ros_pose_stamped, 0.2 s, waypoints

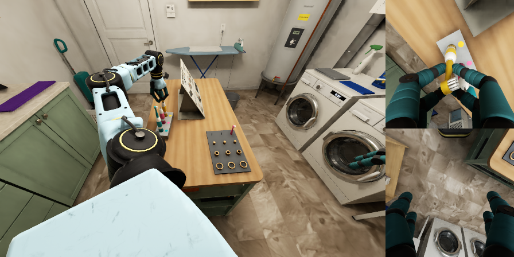R 565 -71 287, 0 0 -100, 0 100 0, 112, tips 19 -66 131, 19 66 131, -19 66 131, -19 -66 131. L 270 732 173, -4 3 -100, 48 -88 -5, 5, tips 19 10 130, 19 -12 130, -19 -5 128, -19 5 128. Base. Head 59 45. Camera 95 71 595, 36 60 -71, 86 -52 0
right_pose: {position: {x: 0.5648, y: -0.0714, z: 0.2868}, orientation: {x: -0.001, y: -1.000, z: 0.001, w: 0.001}}
right_gripper: {position: 0.1117}
right_thumb: {thumb_x: 0.0186, thumb_y: -0.0658, thumb_z: 0.1312}
right_index: {index_x: 0.0186, index_y: 0.0657, index_z: 0.1312}
right_middle: {middle_x: -0.0186, middle_y: 0.0657, middle_z: 0.1312}
right_ring: {ring_x: -0.0186, ring_y: -0.0657, ring_z: 0.1312}
left_pose: {position: {x: 0.2697, y: 0.7322, z: 0.1734}, orientation: {x: -0.969, y: -0.246, z: 0.017, w: 0.020}}
left_gripper: {position: 0.0052}
left_thumb: {thumb_x: 0.0186, thumb_y: 0.0097, thumb_z: 0.1297}
left_index: {index_x: 0.0186, index_y: -0.0118, index_z: 0.1301}
left_middle: {middle_x: -0.0186, middle_y: -0.0049, middle_z: 0.1276}
left_ring: {ring_x: -0.0186, ring_y: 0.0050, ring_z: 0.1278}
base: {forward: 0.0000, left: 0.0000, turn_left: 0.000}
head: {pan: 1.027, tilt: 0.793}

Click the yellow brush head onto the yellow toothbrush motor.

right_pose: {position: {x: 0.5650, y: -0.0708, z: 0.2866}, orientation: {x: -0.001, y: -1.000, z: 0.000, w: 0.001}}
left_pose: {position: {x: 0.2691, y: 0.7323, z: 0.1594}, orientation: {x: -0.969, y: -0.246, z: 0.017, w: 0.019}}
left_gripper: {position: 0.0000}
left_thumb: {thumb_x: 0.0185, thumb_y: -0.0110, thumb_z: 0.1184}
left_index: {index_x: 0.0176, index_y: 0.0208, index_z: 0.1094}
left_middle: {middle_x: -0.0186, middle_y: 0.0194, middle_z: 0.1110}
left_ring: {ring_x: -0.0186, ring_y: -0.0194, ring_z: 0.1111}
base: {forward: -0.0002, left: 0.0003, turn_left: -0.001}
head: {pan: 1.015, tilt: 0.794}
